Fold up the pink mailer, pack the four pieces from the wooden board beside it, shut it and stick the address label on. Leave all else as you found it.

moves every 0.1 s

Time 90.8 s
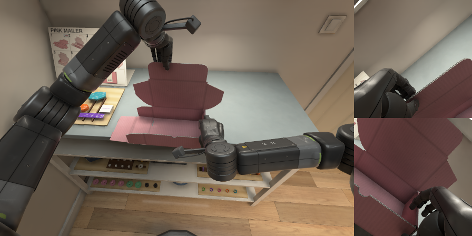C546 R526618344501591541503459591055t515515624i521579625m505592624r487579622l473582609e603573301 L493566376502600510486510401000t517455620i519443624m504443624r488444623l473437608e429563318 E502545

R500501501500500500500m499477501 L500500501500500500500
Rm499476500
Rm499477498
Rm500481497
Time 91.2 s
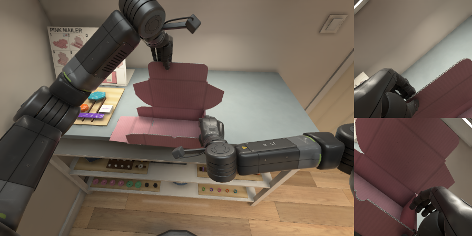C546 R525616344501590544503456590051t515514624i521579625m503582627r487579622l473582609e603573300 L493566376502599510486510402000t516454620i519443624m504443624r488444623l473437608e429563317 E502545

hold
R501508496495500500500m501482497
R503515493490500500500m501482496
R505521491487500500500m501481496
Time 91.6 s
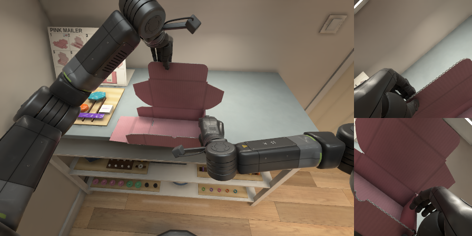C546 R525616344501590543504457590051t515514624i521579625m503582627r487579622l473582609e603573300 L493566376502599510486510402000t516454620i519443624m504443624r488444623l473437608e429563318 E502545

R504522491
R504521493491500499500m500474495
Rm500472495
Rm500471495
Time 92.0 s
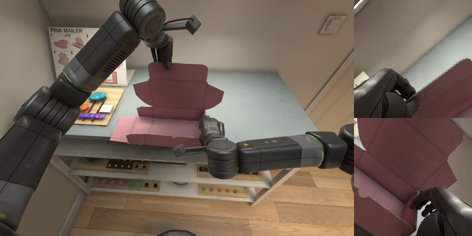C546 R526617343501592539503461592054t515515624i521579625m504589626r487579622l473582609e604573300 L494566376502599510486510402000t516454620i519443624m504443624r488444623l473437608e430563318 E502545

R503519496t500498500i500502500m500470494r500503500l500502500
R502504494493500500500m500469494
R501484493495499500500m500468494e504486502
R501477495495493500500m500470493
